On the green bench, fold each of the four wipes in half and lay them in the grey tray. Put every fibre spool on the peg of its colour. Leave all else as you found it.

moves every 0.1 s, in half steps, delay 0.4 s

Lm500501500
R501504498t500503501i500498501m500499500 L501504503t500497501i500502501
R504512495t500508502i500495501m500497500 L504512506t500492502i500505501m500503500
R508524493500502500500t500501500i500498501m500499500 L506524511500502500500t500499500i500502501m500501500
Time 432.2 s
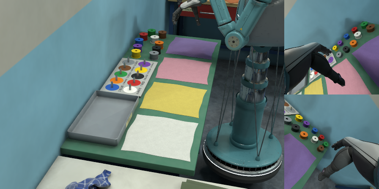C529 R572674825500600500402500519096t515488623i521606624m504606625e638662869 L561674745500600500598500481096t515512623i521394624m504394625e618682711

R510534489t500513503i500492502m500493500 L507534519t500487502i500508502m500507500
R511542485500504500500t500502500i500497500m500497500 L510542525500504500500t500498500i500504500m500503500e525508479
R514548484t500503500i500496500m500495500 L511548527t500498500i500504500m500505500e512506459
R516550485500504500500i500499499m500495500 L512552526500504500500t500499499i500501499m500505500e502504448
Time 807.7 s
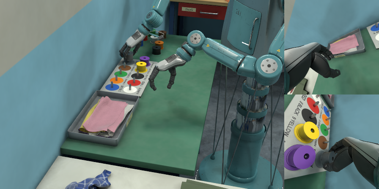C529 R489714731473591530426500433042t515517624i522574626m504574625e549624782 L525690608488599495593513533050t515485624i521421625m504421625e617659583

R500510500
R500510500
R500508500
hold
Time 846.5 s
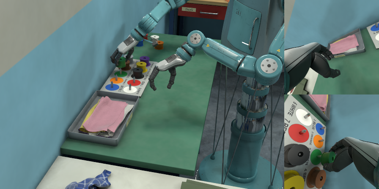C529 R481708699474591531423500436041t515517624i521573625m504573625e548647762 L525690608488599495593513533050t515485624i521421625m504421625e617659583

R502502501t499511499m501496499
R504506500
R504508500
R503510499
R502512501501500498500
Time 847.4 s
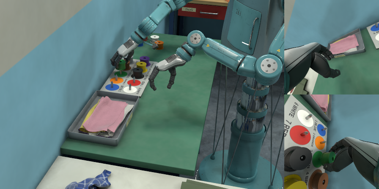C529 R481710698474591531423500436041t514517625i521573625m505573625e548649760 L525690608488599495593513533050t515485624i521421625m504421625e617659583

R500512500
R500512500
R500512500
R500512500
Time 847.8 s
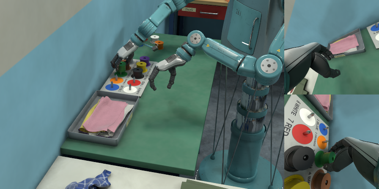C529 R481713698475591531423501436041t513517625i521573625m505573625e548650759 L525690608488599495593513533050t515485624i521421625m504421625e617659583

R500510500
R500510500
R500510500
R500508500
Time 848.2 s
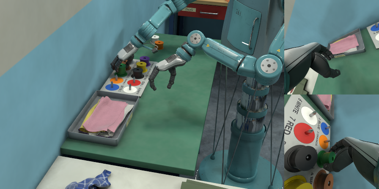C529 R481716698475591531423501436041t515517624i521573625m505573625e549651758 L525690608488599495593513533050t515485624i521421625m504421625e617659583

hold
hold
Rt500507499i500496499m500498499
Rt500501500i500499500m500499500
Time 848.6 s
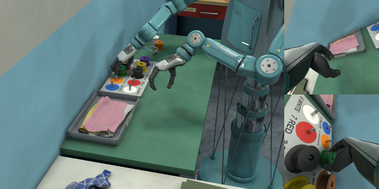C529 R481718698475591531423500436041t515517624i521573625m505573625e549652757 L525690608488599495593513533050t515485624i521421625m504421625e617659583

Rt500499500i500501500m500501500
Rt500499500i500502500m500502500
Rt500499500i500502500m500503500
Rt500498500i500503500m500503500
Rt500494500i500508500m500507500
Rt501496500m500507500
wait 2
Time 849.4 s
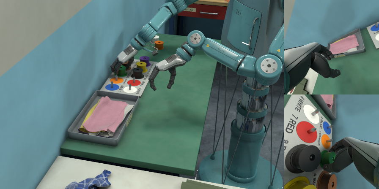C529 R481719698475591531423500436046t514514624i521575625m504576625e549652757 L525690608488599495593513533050t515485624i521421625m504421625e617659583

hold
hold
R500490500
R500480500
R500470500
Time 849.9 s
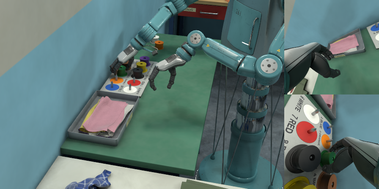C529 R481719698475591531423500436058t515510624i521583625m504583625e549652757 L525690608488599495593513533050t515485624i521421625m504421625e617659583

R499464502i500501500m500501500
R503458504
R506456511i500501500
R516468532e503478541
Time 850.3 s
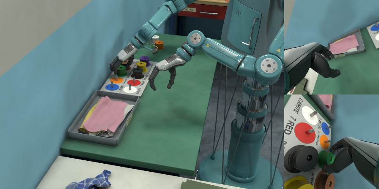C529 R481716698474591531423500436058t515510624i521583625m504583625e549651758 L525690608488599495593513533050t515485624i521421625m504421625e617659583

R527484550500502500500e513480557
R535496563e523482564
R537500566500502500500t500499500i500501500m500501500
R538502569500502500500
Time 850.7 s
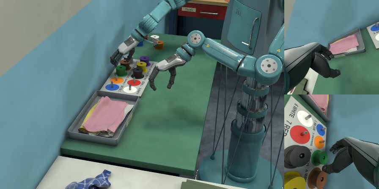C529 R482707699474591531423500436059t515510624i522583625m504584625e548648762 L525690608488599495593513533050t515485624i521421625m504421625e617659583

R540502570
R539502572500502500500
R537502571t500499500
R538502569500502500500
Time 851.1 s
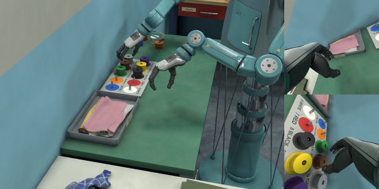C529 R490706713474591531422500437060t515510624i522584625m504584625e552644774 L525690608488599495593513533050t515485624i521421625m504421625e617659583

R538500569i500501500m500501500
R538500569501502498500
R537502571501504498500
R537502571
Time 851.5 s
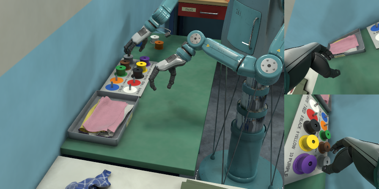C529 R498706728474591532422499438061t515509624i522584625m504585625e560638788 L525690608488599495593513533050t515485624i521421625m504421625e617659583

R538502569500502500500t500499500
R538502569
R538502569500502500500i500501500
R540502570
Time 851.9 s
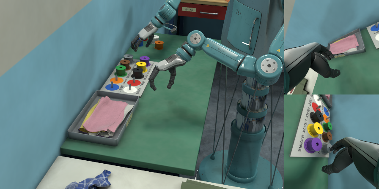C529 R506706743475591532420500439062t515509624i522585625m504585625e567629798 L525690608488599495593513533050t515485624i521421625m504421625e617659583

R539502572500502500500m500501500
R537500571
R538500569501502498500t500499500
R538502569501504498500
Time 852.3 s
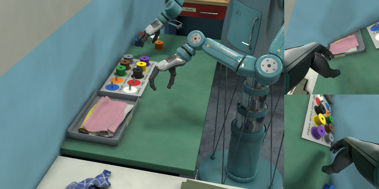C529 R514707758475591532420499440063t515508624i522586625m504585625e574617804 L525690608488599495593513533050t515485624i521421625m504421625e617659583

R538504569
R534508565
R530514554500502500500
R520530534
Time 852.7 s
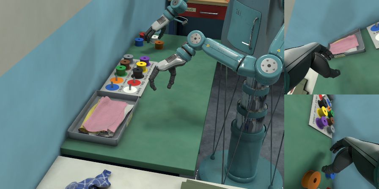C529 R523707773476591533419500441064t515507624i522586625m504586625e579605807 L525690608488599495593513533050t515485624i521421625m504421625e617659583

R508544515
R501548503
R500542500
R500532500
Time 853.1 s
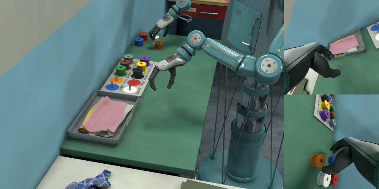C529 R530709785477591533418500443064t515507624i522586625m504586625e582600808 L525690608488599495593513533050t515485624i521421625m504421625e617659583

R500524500
R500514500
hold
hold
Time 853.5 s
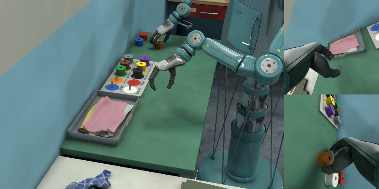C529 R530719786477591533418500443064t515507624i522586625m504586625e580607807 L525690608488599495593513533050t515485624i521421625m504421625e617659583

hold
Rt500505500i499494500m500495500
hold
Rt500505500i500495500m500495500
Rt500504500i500495500m500495500
Rt500504500i500495500m500496500
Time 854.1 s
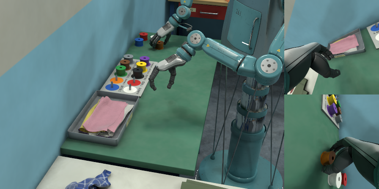C529 R530721786477591533418500443064t515507624i522586625m504586625e579610807 L525690608488599495593513533050t515485624i521421625m504421625e617659583

Rt500504500i500495500m500495500
Rt500504500i500495500m500496500
Rt500499500i501500500m500496500
Ri500501500m500496500
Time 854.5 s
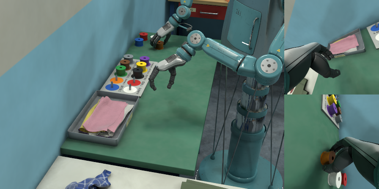C529 R530721786477591533418500443052t515513624i521579625m504580625e579610807 L525690608488599495593513533050t515485624i521421625m504421625e617659583

Rm500496500
Rt500501500i500499500m500501500
Rt500506500i500496500m499500500
Rt500510499i500494499m500499499
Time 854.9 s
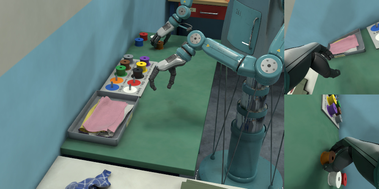C529 R530721786477591533418500443045t515515624i521575625m504575625e579610807 L525690608488599495593513533050t515485624i521421625m504421625e617659583

Rt501512499i500493499m500497500
Rt501510499
Rt501511499i499492499m500495500
Rm500495499
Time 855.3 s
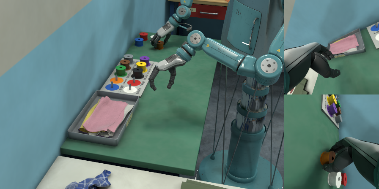C529 R530721786477591533418500443044t515515625i521575625m504574625e579610807 L525690608488599495593513533050t515485624i521421625m504421625e617659583

hold
hold
R500492500
R500482500
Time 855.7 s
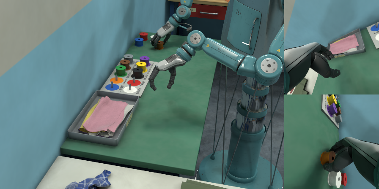C529 R530721786477591533418500443042t515516625i521574625m504573626e579610807 L525690608488599495593513533050t515485624i521421625m504421625e617659583

R500474500
R500468500
R500458500
R497454496e520462505
R492460483
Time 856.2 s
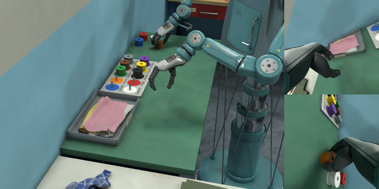C529 R530719786477591533418500443042t515516625i521573625m504572625e580609807 L525690608488599495593513533050t515485624i521421625m504421625e617659583

R484472468
R476486451500498500500
R469494439
R465498433500498500500
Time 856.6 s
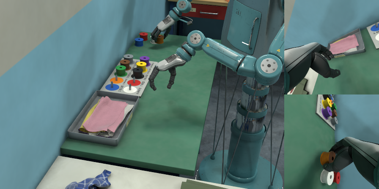C529 R530711786477591533418500443042t515516625i521573625m504572625e582602808 L525690608488599495593513533050t515485624i521421625m504421625e617659583

R465500433
R467500434500498500500
R467498434499498502500
R465498433499498502500
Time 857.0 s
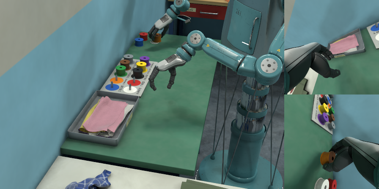C529 R525707776476591533418500442042t515516625i521573625m504572625e581603807 L525690608488599495593513533050t515485624i521421625m504421625e617659584

R465498433500498500500t500512498i500493499
R467498434500498500500
R465498433
R466498435499498502500
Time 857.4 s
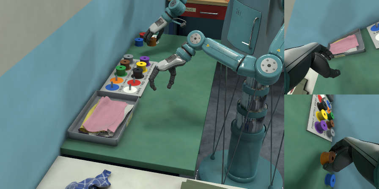C529 R518707762476591533419500441042t515516625i521573625m504572625e576612806 L525690608488599495593513533050t515485624i521421625m504421625e617659584

R466498435
R467498434500498500500
R465498433500498500500
R465498433
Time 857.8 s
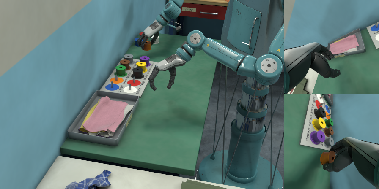C529 R511707748476591532420500440042t515516624i521574626m504572625e571623802 L525690608488599495593513533050t515485624i521421625m504421625e617659584

R467500434500498500500
R467498434
R467498434500498500500
R467498434499498502500e466524446
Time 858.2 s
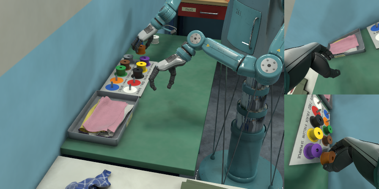C529 R503706734475591532421500439042t515516624i521574626m504572625e564633794 L525690608488599495593513533050t515485624i521421625m504421625e617659584

R467498434499498502500
R467498434500498500500
R467498434500498500500
R467498434
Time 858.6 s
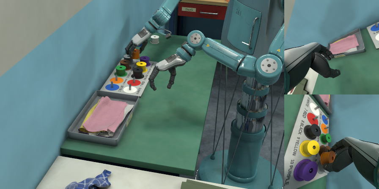C529 R496706719475591532421500438042t515516624i521574626m504572625e558642783 L525690608488599495593513533050t515485624i521421625m504421625e617659584

R467500434499498502500
R468500436
R470500442500498500500
R474500448500498500500
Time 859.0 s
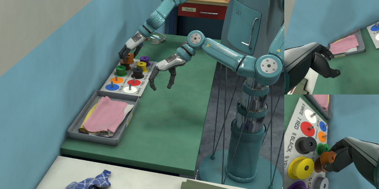C529 R489706705474591532422500437042t515516624i521574626m504572625e551646770 L525690608488599495593513534050t515485624i521421625m504421625e617659583

R477504454
R482510463
R485512471
R488512479
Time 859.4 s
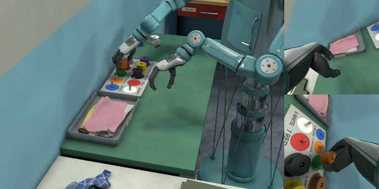C529 R482706692474591531423500436042t515516624i521574626m504572625e547649756 L525690608488599495593513533050t515485624i521421625m504421625e617659583

R492510483
R495506491
hold
hold
